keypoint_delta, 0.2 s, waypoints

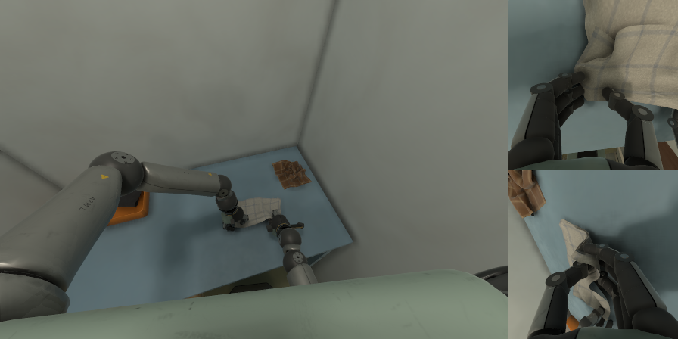R 94 822 342, -12 75 65, 10 66 -74, 0, tips 0 -6 145, 23 -4 144, 0 10 150, -23 -4 144. L -81 829 319, 8 100 1, 99 -8 15, 26, tips 0 22 145, 23 -21 146, 0 -21 146, -23 -21 146. Base. Head -6 53. Camera 1650, 0 80 60, 100 0 0

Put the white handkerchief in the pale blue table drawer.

R500500500t500512494i500500500m500485494r500500500 L497500500509499501491500499t500506500i500494500m500494500r500495500 B500500500
